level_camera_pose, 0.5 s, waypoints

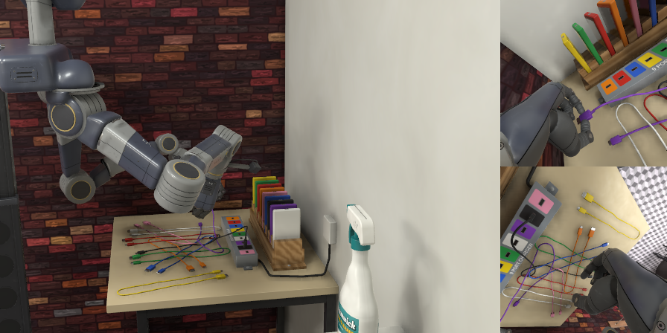R -145 587 1759, -34 55 77, -19 76 -62, 17, tips 15 24 125, 15 69 125, 7 43 74, -10 40 66, -21 39 60. L -133 672 2043, 10 99 -4, -98 10 -15, 4, tips 18 -33 107, 18 -59 108, 7 -44 65, -10 -41 57, -21 -41 52. Base. Camera 739, 0 26 97, 100 1 0
R464647690466555577481576438017t500500500i500500500m500500500r500500500l500500500 L467668761510599496402510485004t500500500i500500500m500500500r500500500l500500500 B500500500

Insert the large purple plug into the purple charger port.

R470639676471569566481563425018 L467653740506596472407495464000t501493496i502508496m500500498r500498498l500499499
